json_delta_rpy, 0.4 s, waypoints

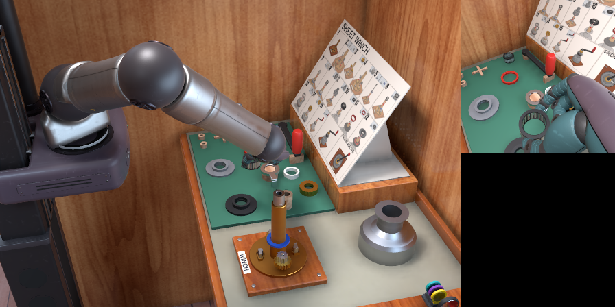R 441 36 166, -35 45 -82, 79 62 0, 23, tips 14 20 125, 14 72 125, 6 45 62, -10 42 56, -22 42 51. Base. Camera 206 -1041 954, 14 81 -57, 98 -19 -3

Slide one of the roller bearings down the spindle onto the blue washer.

{"arm": {"position": {"x": 13.0, "y": -150.9, "z": 62.3}, "rotation": {"roll": 0.0, "pitch": -0.2, "yaw": -6.2}, "grip": 0.09, "thumb": {"thumb_x": 1.0, "thumb_y": 14.1, "thumb_z": -2.4}, "index": {"index_x": 1.8, "index_y": -13.5, "index_z": -2.9}, "middle": {"middle_x": 0.0, "middle_y": 0.0, "middle_z": -0.1}, "ring": {"ring_x": -0.2, "ring_y": 0.2, "ring_z": -0.1}, "little": {"little_x": 0.4, "little_y": 0.0, "little_z": -0.2}}, "base": {"forward": -0.2, "left": -0.1, "turn_left": 0.0}}
